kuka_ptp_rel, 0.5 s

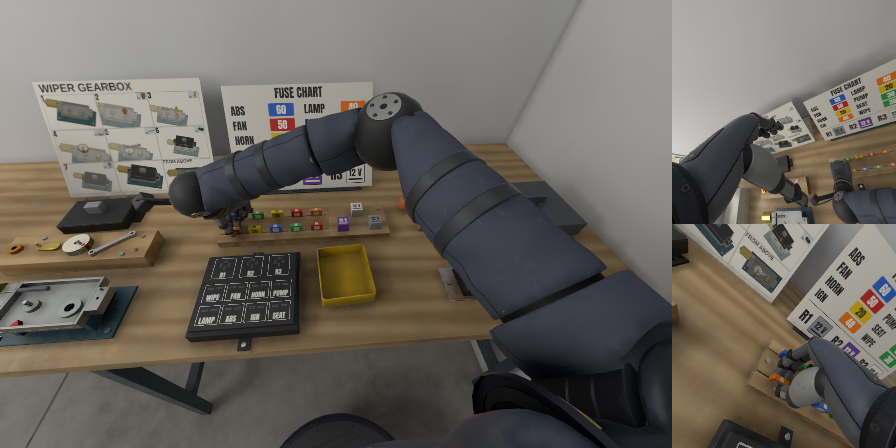R joints 99 -1 -114 77 66 -73 102, 605 60 42, 0 0 -100, 96 -27 0, 8, tips 15 35 124, 24 58 126, 6 58 125, -10 40 66, -22 39 60. L joints 135 7 -87 44 93 -98 37, 587 59 524, 0 0 -100, -100 0 0, 96, tips 15 12 123, 21 -106 124, 4 -106 125, -13 -107 122, -28 -104 102. Torso joints 657. Base. Head -20 47. Camera 125 -27 508, 64 -23 -73, -34 -94 0

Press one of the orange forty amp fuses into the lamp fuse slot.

R: PTP_REL {A1 -0.04, A2 0.03, A3 -0.02, A4 0.11, A5 -0.08, A6 -0.01, A7 0.11}
R: GRIP(0.0)
R: SET_thumb({thumb_x 2.0, thumb_y 16.6, thumb_z -6.5})
R: SET_index({index_x -2.5, index_y -8.0, index_z -3.3})
R: SET_middle({middle_x -0.9, middle_y -7.0, middle_z -3.5})
R: SET_ring({ring_x 0.0, ring_y 0.0, ring_z -3.1})
R: SET_little({little_x 0.8, little_y 0.0, little_z -2.1})
